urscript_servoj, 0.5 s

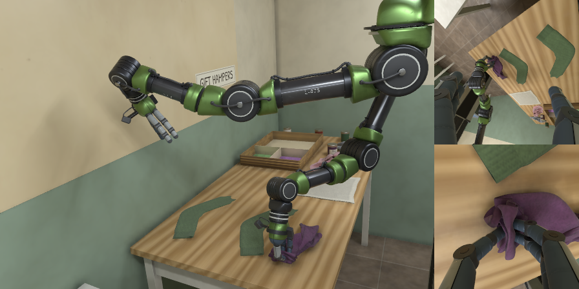R joints -57 25 66 12 -71 148, 371 236 803, -1 -29 -96, -4 -96 29, 9, tips 0 -10 147, 12 17 147, -12 16 148. L joints 17 75 37 38 -108 150, 717 334 1217, -42 -22 -88, 76 -61 -21, 126, tips 0 75 145, 12 -74 146, -12 -74 146. Torso joints 653. Base. Camera 38 1169 1500, 49 -82 -29, -87 -48 -8
servoj([-1.0015, 0.4389, 1.1477, 0.2155, -1.2365, 2.5761]) # right
rq_move(236) # right
set_thumb([0.000, -0.010, 0.147]) # right
set_index([0.012, 0.017, 0.147]) # right
set_middle([-0.012, 0.016, 0.148]) # right
servoj([0.2945, 1.3122, 0.6490, 0.6670, -1.8836, 2.6130]) # left
rq_move(0) # left
set_thumb([0.000, 0.075, 0.145]) # left
set_index([0.012, -0.074, 0.146]) # left
set_middle([-0.012, -0.074, 0.146]) # left
set_torso([0.653])
set_base([0.000, 0.000, 0.0000])

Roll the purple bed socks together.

servoj([-1.0261, 0.5142, 1.0237, 0.1494, -1.2755, 2.6107]) # right
rq_move(255) # right
set_thumb([0.000, 0.004, 0.141]) # right
set_index([0.012, 0.005, 0.144]) # right
set_middle([-0.012, 0.004, 0.143]) # right
servoj([0.2940, 1.3117, 0.6505, 0.6677, -1.8839, 2.6141]) # left
set_index([0.012, -0.074, 0.147]) # left
